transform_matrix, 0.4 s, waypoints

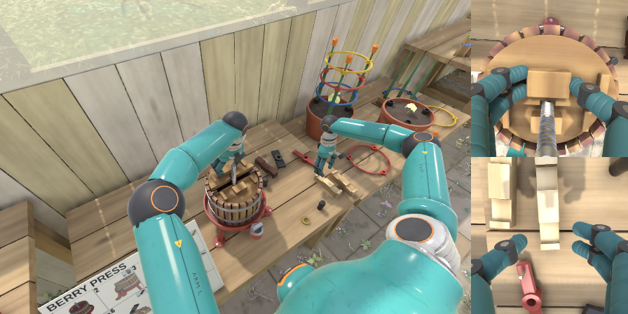R 442 -498 95, -26 -1 -97, -5 100 0, 49, tips 0 -33 145, 12 33 147, -12 33 147. L 565 -61 288, 20 1 -98, 0 -100 -1, 41, tips 0 28 145, 12 -30 146, -12 -30 146. Base. Camera 136 176 905, 56 -35 -75, -54 -84 -1
right matrix: -0.964 -0.054 -0.260 0.442 -0.053 0.999 -0.010 -0.498 0.260 0.005 -0.966 0.095; gripper: 0.049; thumb: 0.000 -0.033 0.145; index: 0.012 0.033 0.147; middle: -0.012 0.033 0.147
left matrix: 0.980 0.004 0.198 0.565 0.003 -1.000 0.006 -0.061 0.198 -0.005 -0.980 0.288; gripper: 0.041; thumb: 0.000 0.028 0.145; index: 0.012 -0.030 0.146; middle: -0.012 -0.030 0.146
base: 0.000 0.000 0.000

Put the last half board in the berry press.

left matrix: 0.980 0.004 0.198 0.565 0.003 -1.000 0.007 -0.061 0.198 -0.006 -0.980 0.280; gripper: 0.026; thumb: 0.000 0.003 0.136; index: 0.012 -0.009 0.141; middle: -0.012 -0.009 0.140
